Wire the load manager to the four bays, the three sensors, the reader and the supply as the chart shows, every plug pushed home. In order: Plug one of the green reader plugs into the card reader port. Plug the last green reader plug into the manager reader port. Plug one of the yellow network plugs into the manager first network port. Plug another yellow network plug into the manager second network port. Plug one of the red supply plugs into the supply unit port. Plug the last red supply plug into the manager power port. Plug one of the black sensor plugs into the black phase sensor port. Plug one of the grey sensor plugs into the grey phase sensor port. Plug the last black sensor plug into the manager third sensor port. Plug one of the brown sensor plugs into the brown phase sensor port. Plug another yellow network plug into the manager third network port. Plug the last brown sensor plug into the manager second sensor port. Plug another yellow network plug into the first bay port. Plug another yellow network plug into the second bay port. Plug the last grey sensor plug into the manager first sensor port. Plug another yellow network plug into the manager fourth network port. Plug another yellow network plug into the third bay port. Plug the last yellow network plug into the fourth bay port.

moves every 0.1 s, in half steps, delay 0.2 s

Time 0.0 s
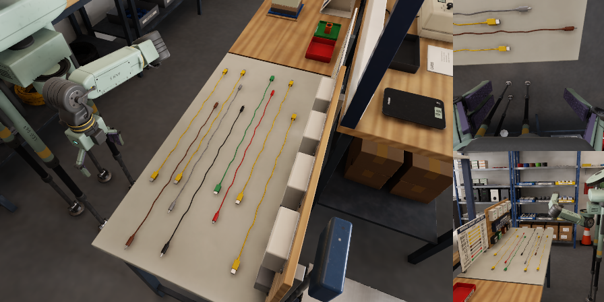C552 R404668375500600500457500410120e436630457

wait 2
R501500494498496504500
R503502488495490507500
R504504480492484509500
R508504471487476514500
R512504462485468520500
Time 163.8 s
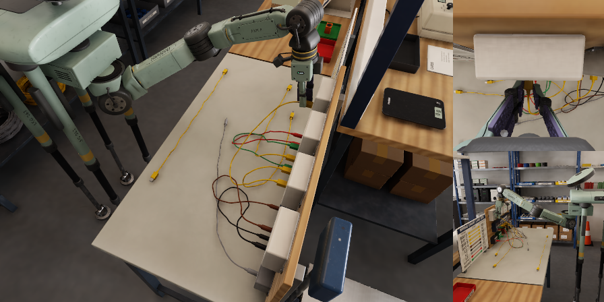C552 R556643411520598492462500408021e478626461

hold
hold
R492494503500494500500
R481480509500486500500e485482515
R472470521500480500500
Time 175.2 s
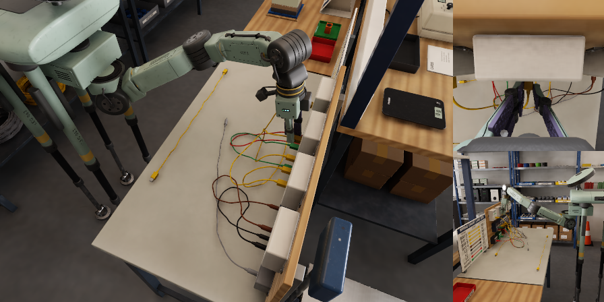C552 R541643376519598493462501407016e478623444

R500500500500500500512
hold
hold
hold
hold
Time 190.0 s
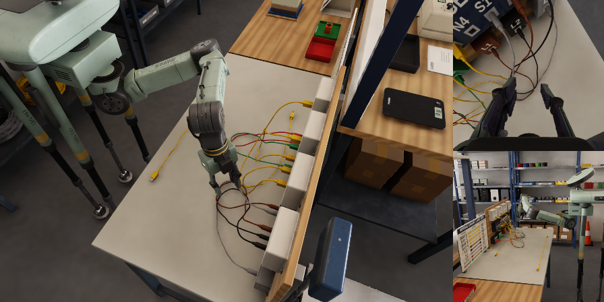C552 R496671353517598488417508445046e480632449

B454494500
B462495500
B477497500
hold
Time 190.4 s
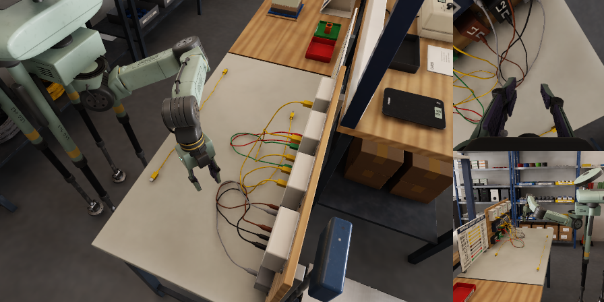C552 R477670358517598488417508445046e462632454

hold
hold
hold
hold
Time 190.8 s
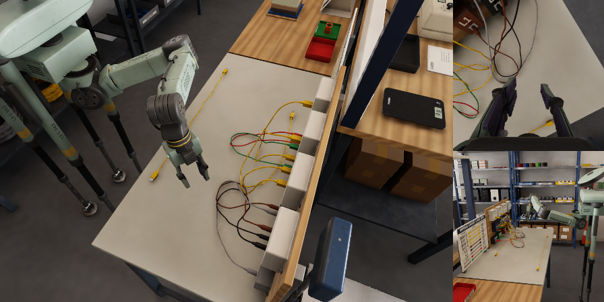C552 R475671359517598488417508445046e460632454

hold
hold
hold
R487506510500508500500
R473512523499516502500
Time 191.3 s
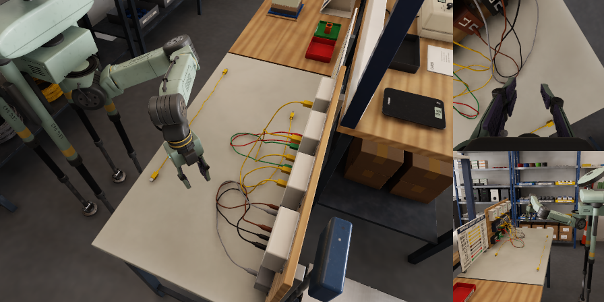C552 R474671359517598488417508445046e460632454

R459516535499524502500
R448520541498530504500
R441524547498532504500e497526558
R440526548498534504500e495526559
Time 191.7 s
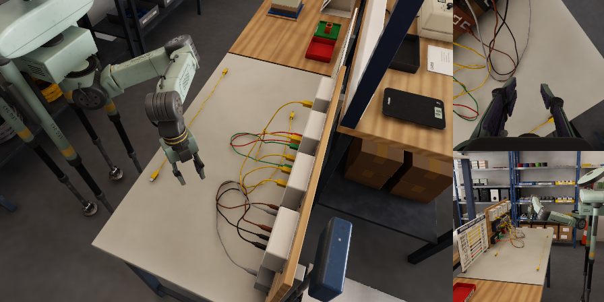C552 R468673365515598485410507457046e460637463

R440524548498536504500
R440524548500534504500
R439526550500534504500
R439526550500536504500e491536546
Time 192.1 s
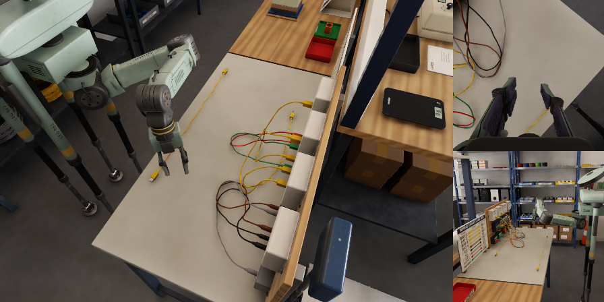C552 R455679375508598480402505481046e459643475

R443526547500536504500
R444530546502536505500
R448540541502536505500
R457546534500534504500
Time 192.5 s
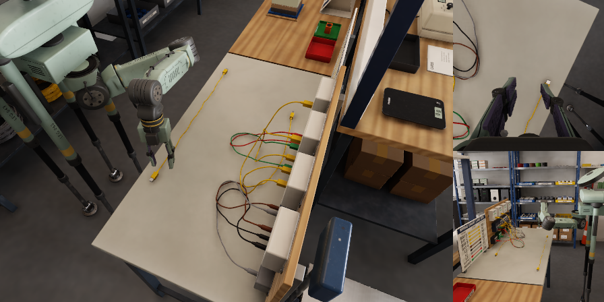C552 R442684385501598479400503507046e457652484

R471548522501530503500
R486542513501522503500e495532511
R492534508502516501500
R496526505500510500500
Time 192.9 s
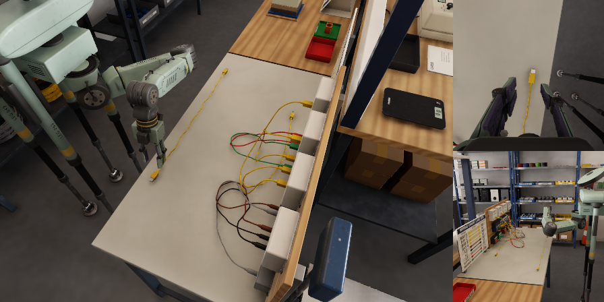C552 R434694392494598480405501530046e456662488

R497518501500506500500
R500514500500506500500
R500508500
R500506500
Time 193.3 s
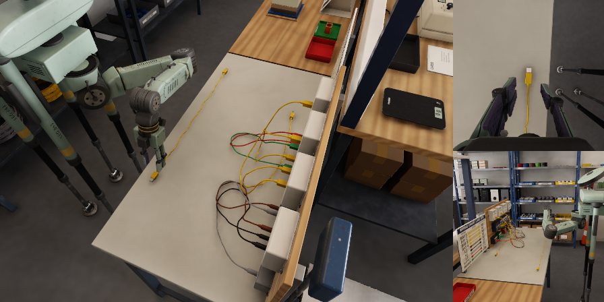C552 R433699392492598481407500537046e456665489

hold
hold
hold
hold
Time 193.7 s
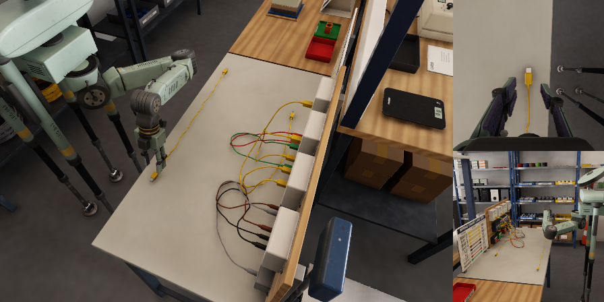C552 R433700393492598481408500538046e456666489

hold
hold
hold
R502500501
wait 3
R501520498500502500479
R499540497
R498544499
R500534500
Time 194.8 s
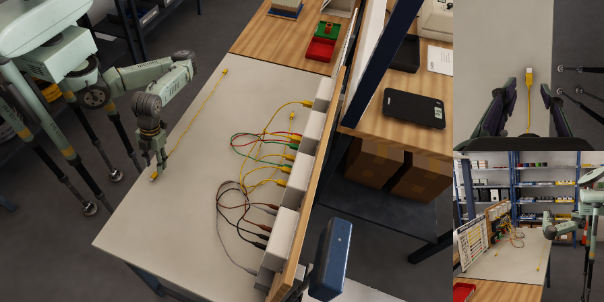C552 R433704392492598481408500539041e456668489

R500524500
R500516500
R500510500
R500506500e499494502
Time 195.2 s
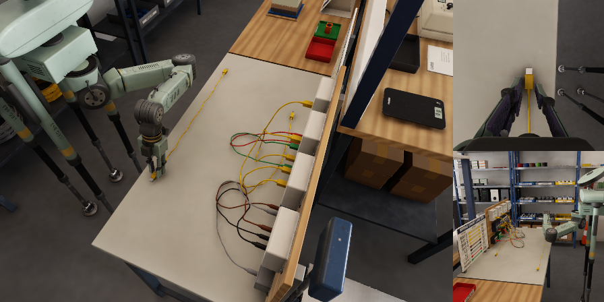C552 R433710392492598481408500539025e455672490

R500504500502502501475
hold
R500504500499500502500
hold
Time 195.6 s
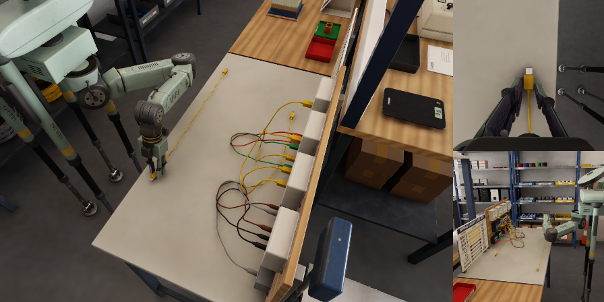C552 R434710392492598481408500539020e455671490

hold
hold
hold
hold
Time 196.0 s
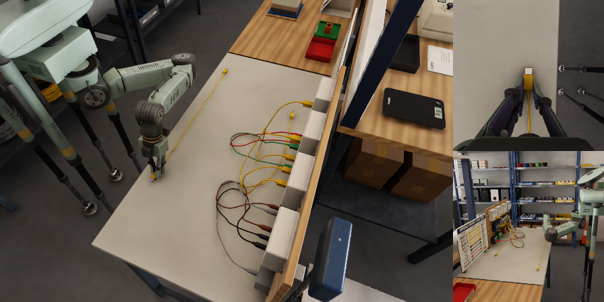C552 R434710392492598480408500539016e455671491

R501488498502494501500
R503470497502486501500
R509450495500480500500
R512436497500474500500
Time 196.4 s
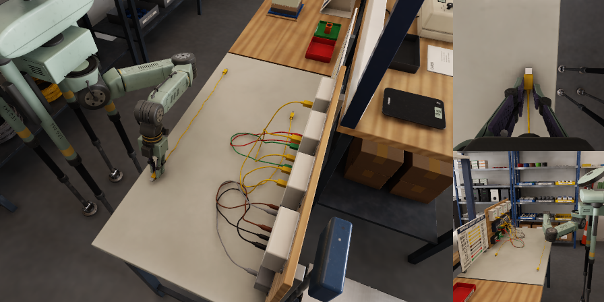C552 R434707392493598481406500535016e455669490

R513428495499470502500
R514426493499470502500e501440492
R513434495500472500500e500444496
R510440496500474500500
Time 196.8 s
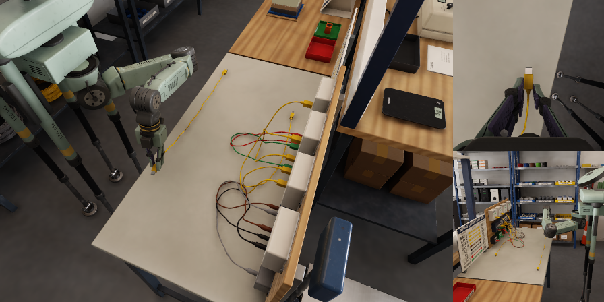C552 R437693391496598479401499515016e456659488

R508454497500480500500
R506466496500488500500
R503484497500494500500
hold
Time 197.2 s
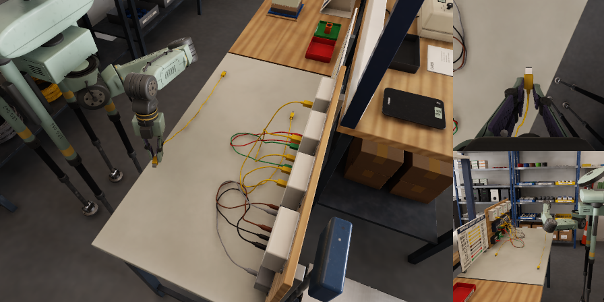C552 R439682390500598479400500500016e456651487

hold
hold
hold
B504499500
B516497500
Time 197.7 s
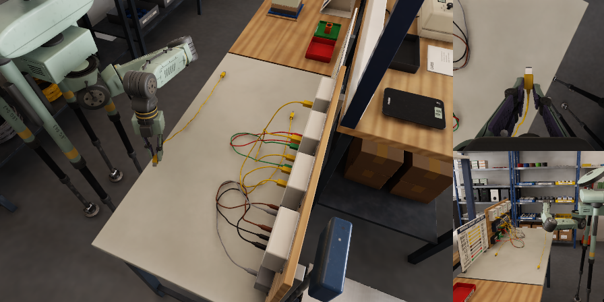C552 R439682390500598479400500499016e456650487

B532495500
B545492500
B551491500
B550491499
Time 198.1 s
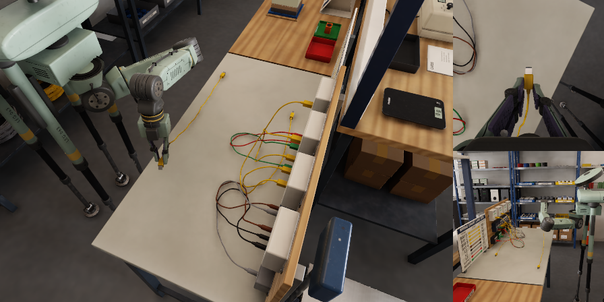C552 R449682384500598479400500499016e466650480

B541493499
B527495500
B510498500
R497496503
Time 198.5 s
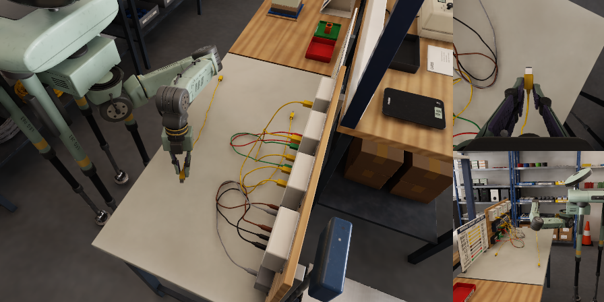C552 R465682373499598479400499499016e482650470

hold
hold
hold
hold
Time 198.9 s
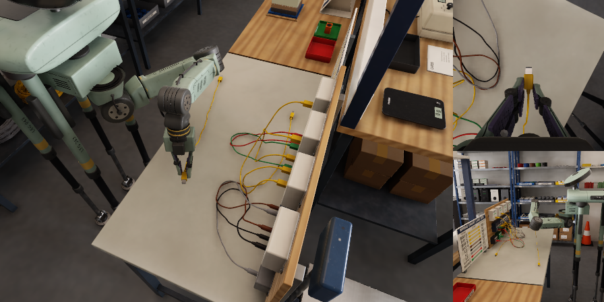C552 R464682373500598479400500499016e481650470

R503498499500498500500
R513496495500492500500
R529492488500484500500
R545488482500476500500
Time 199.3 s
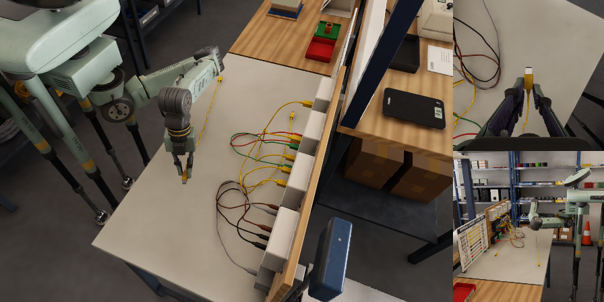C552 R465681373500598479400500496016e481650470

R558484477500468500500
R562482476499466497500
R565480475499464497500e502470481
R565480475501464498500e500464478
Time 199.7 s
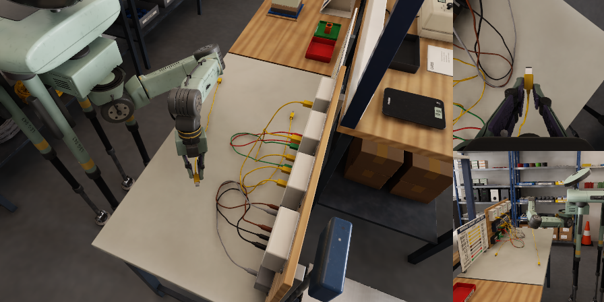C552 R476678368504598480403499475016e482646466

R563480475500464500500e502468475
R563482475498464499500e503474473
R563482475499464497500e504476471
R566482474499462497500e503474467
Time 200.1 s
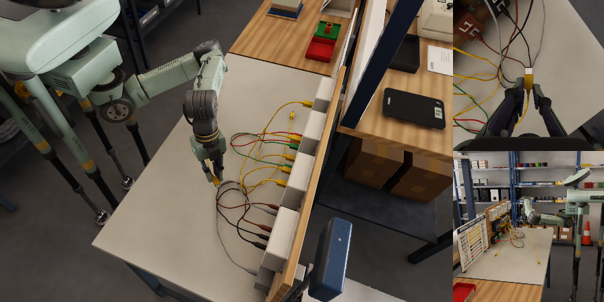C552 R490674363509598482413499450016e483640461

R563482475501464498500e502474464
R565484475501464498500e504478460
R563490475498464499500e504484460
R566498474498464499500
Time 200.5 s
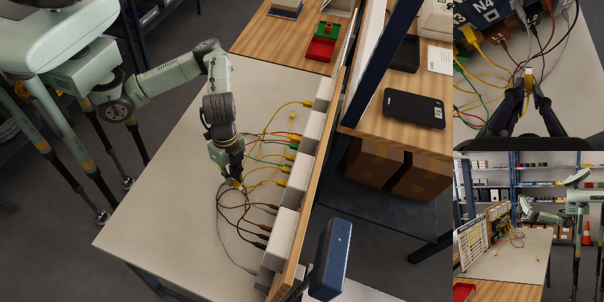C552 R504671358514598486430500429016e484634453

R563504475499466497500
R558508477501468498500
R547510481501474498500
R534510486499482497500
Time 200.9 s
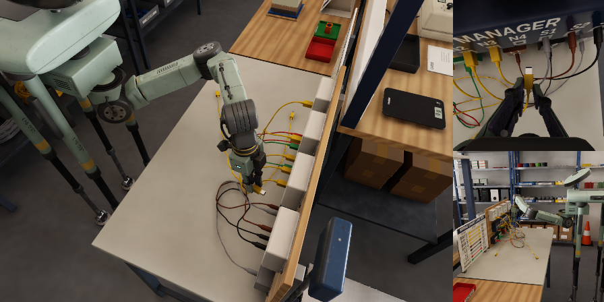C552 R518671352517598490451500413016e485633443

R524508490498488499500e501496487
R513506495500492500500e499496491
R508502497
R505502498500498500500
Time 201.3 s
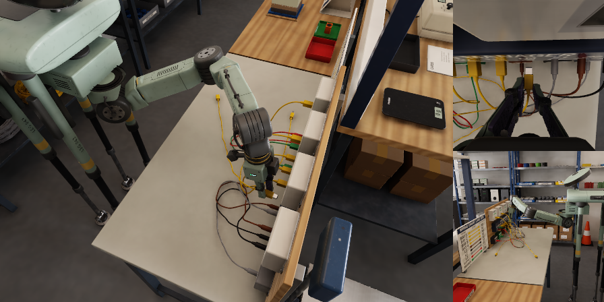C552 R523673350519598492460500408016e486633439

R505502498500498500500
hold
hold
hold
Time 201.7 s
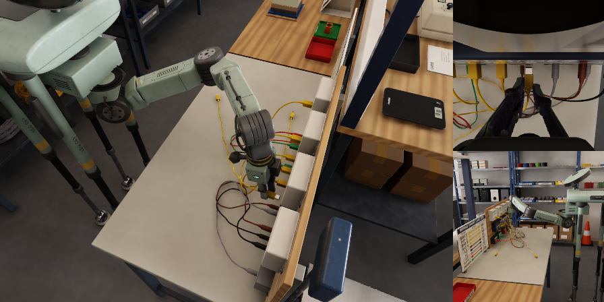C552 R525673350519598492461500408016e486633438

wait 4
R497500501
hold
hold
hold
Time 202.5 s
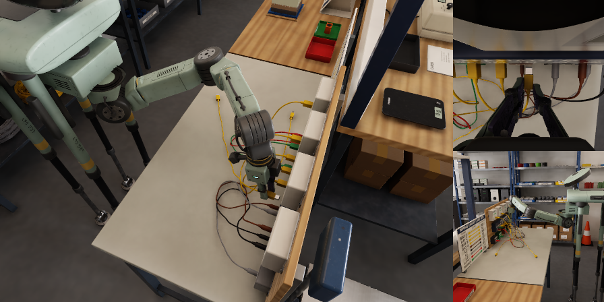C552 R524673350519598492461500408016e486633438

R505500498500496500500
R508500497
R510500496
R511500494501498498500
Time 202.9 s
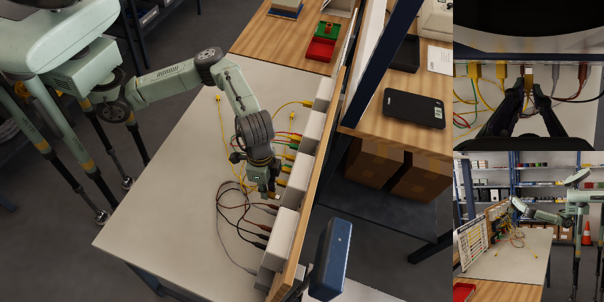C552 R525673349519598492463500407016e486633438

R511500494499498497500
R511500494
R515500495
R518500494
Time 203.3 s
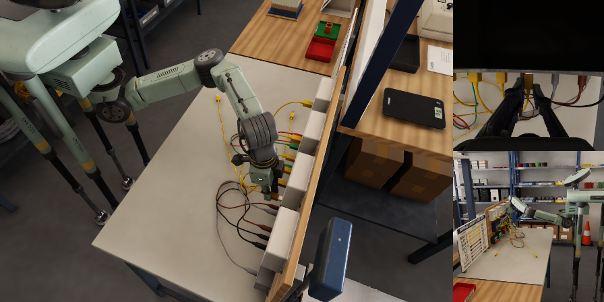C552 R527673348520598493464500407016e486634436

R518500494499500497500
R518502494
R508500497
R499500502498500499500
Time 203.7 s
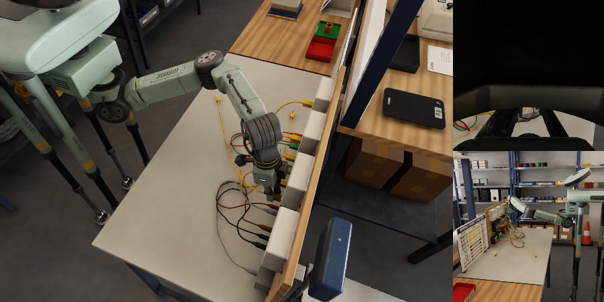C552 R529673348519598493463500407016e486634434

R497500501500500500500
hold
hold
R497500501500500500512
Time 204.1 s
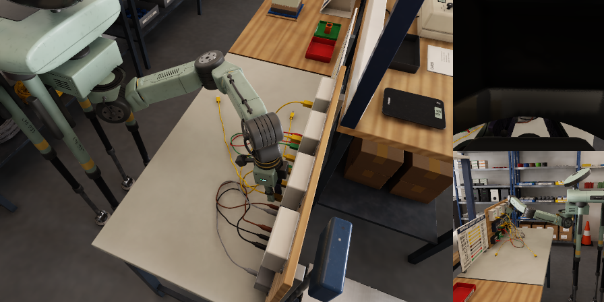C552 R529673348520598493463500407016e486634435

hold
hold
hold
hold
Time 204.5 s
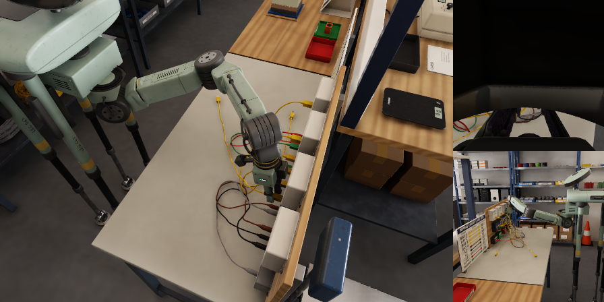C552 R528673348520598492463500407028e486634435

hold
R494492504500496500500
R481478509500488500500e492478509
R467460521500480500500e487466516
R460446533500472500500e484462523
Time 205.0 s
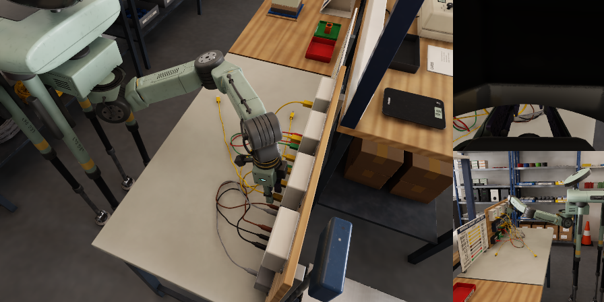C552 R528672348520598493466500406028e486632436

R462440544499470502500e480460533
R465436557499470502500
R472436566502470501518
R477434575502470501500
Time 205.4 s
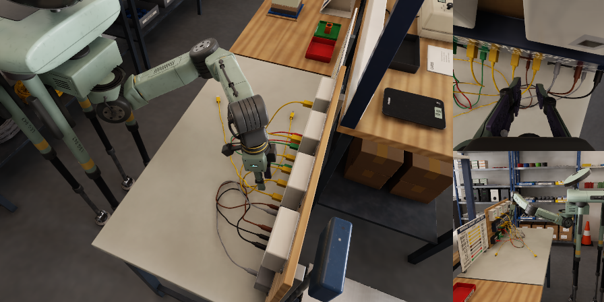C552 R520660356521598496485500401028e481624443

R481442581499470502500
R479450591499468502500e464470563
R477470601502466501500e461476572
R477498605502464501500e460490583
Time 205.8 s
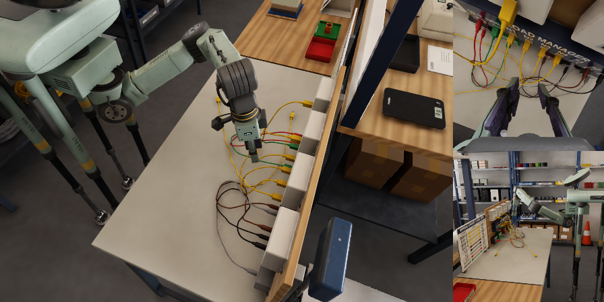C552 R515648372521598501507499400043e475617455

R476524607501464503500e461504588
R476538607501464503500e458512589
R476542603501464503500e456518583
R476544603501464503500e452520582
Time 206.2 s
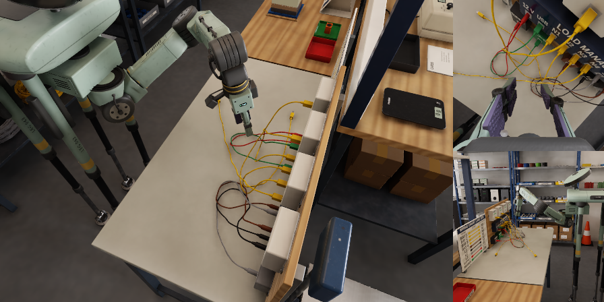C552 R509648395520598506533499405046e466617473

R477544601500464500500e450522577
R478546604500464500500e444524576
R476546603501464503500e440524570
R476546603501464503500e438526565
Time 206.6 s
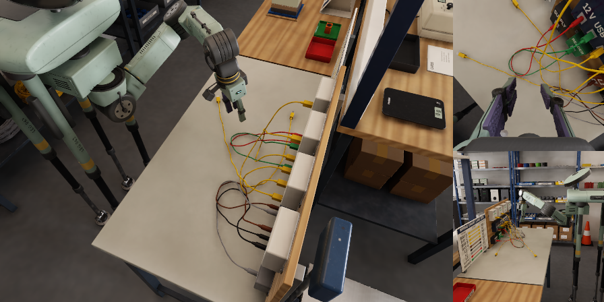C552 R504658416518598511556499417046e455622491

R477542599502466501500e436526560
R476544603502464501500e431526555
R475544605501464503500e428528552
R477544601499464502500e428528546
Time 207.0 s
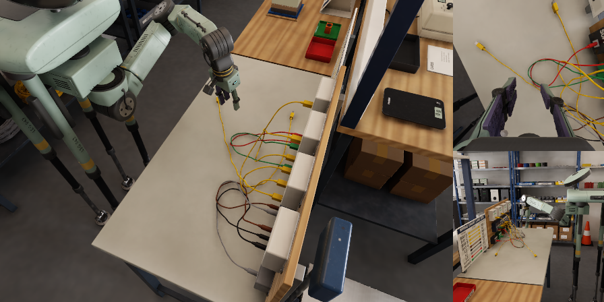C552 R499667438514598515576499435046e440628504

R477544601500464500500
R477544601502464501500
R475544600502464501500
R476544596500464500500e422508519
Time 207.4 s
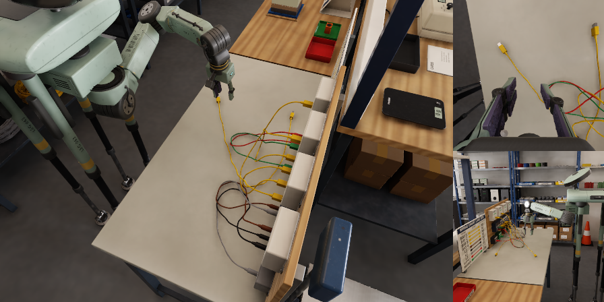C552 R494677460509598518590499457046e424635514

R479548585500464500500e430486507
R484552569502462501500e451488503
R489554547502464501500
R493552527500468500500
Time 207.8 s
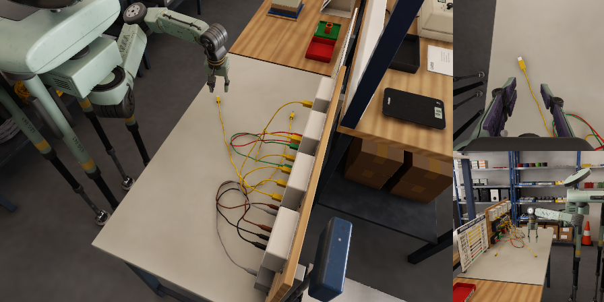C552 R489687480503598520599500484046e410635517

R496542514500474500500
R498530506500482500500
R501520503503490499500
R500512500501494498500
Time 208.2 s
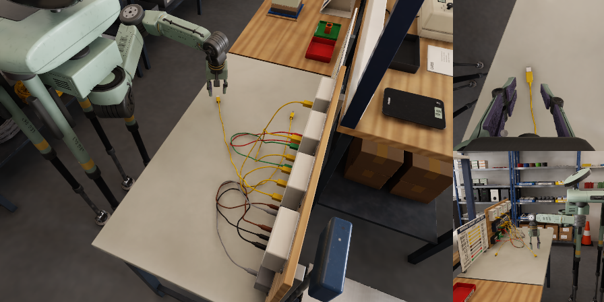C552 R487698485499598520600500506046e410639518

R500508500500496500500
R500506500500496500500
hold
hold
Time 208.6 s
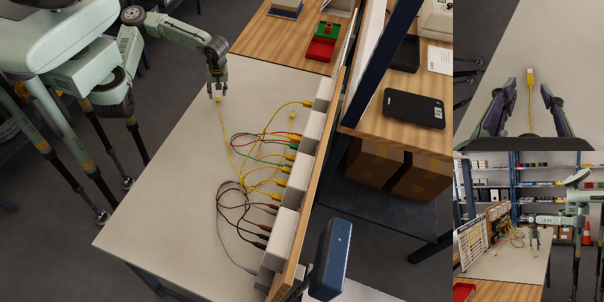C552 R487700486498598520599500511046e410640518

hold
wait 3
R502520501500500500479
R506538502
R506542501499502502500e510512502
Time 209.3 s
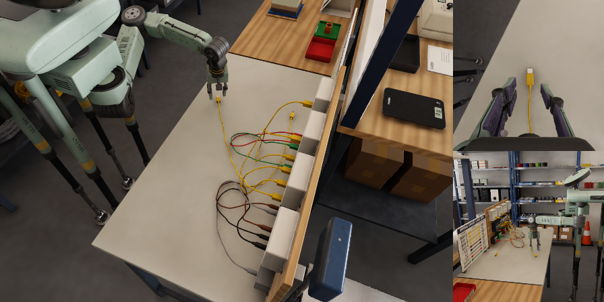C552 R488701486498598521599500511046e410640518

R503532499e508510501
R500524500e504508502
R499516502e499508502
R499510502
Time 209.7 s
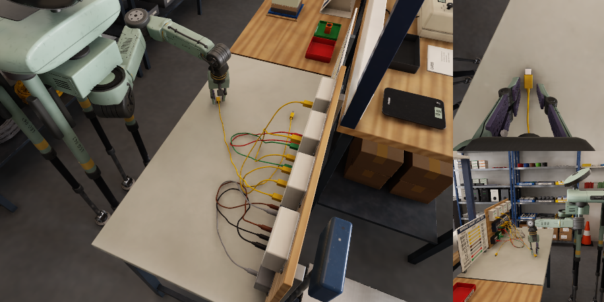C552 R488709486497598520599501510025e412643519

R498506499
hold
R500504500500500500475
hold
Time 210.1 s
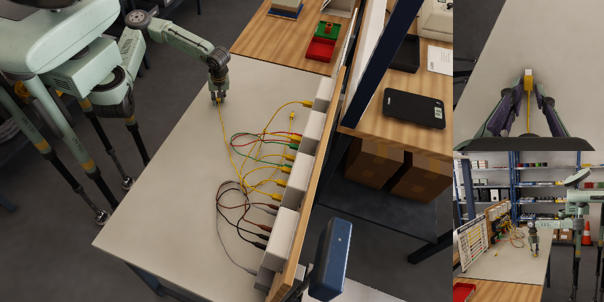C552 R488710486498598520599500510025e412644519

hold
hold
hold
hold
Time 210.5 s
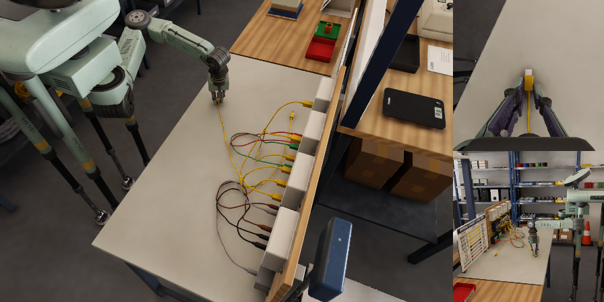C552 R488710486497598520599501510016e412644519

hold
R501504498
hold
hold
R501482498500508500500
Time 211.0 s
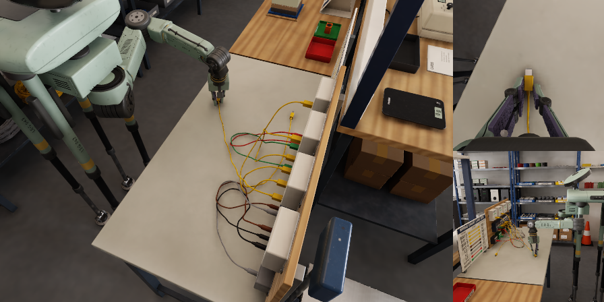C552 R488710486497598520599500510016e412644519

R501456498500518500500
R500428500500526500500
R501412498500532500500e482462492
R502408490500538500500
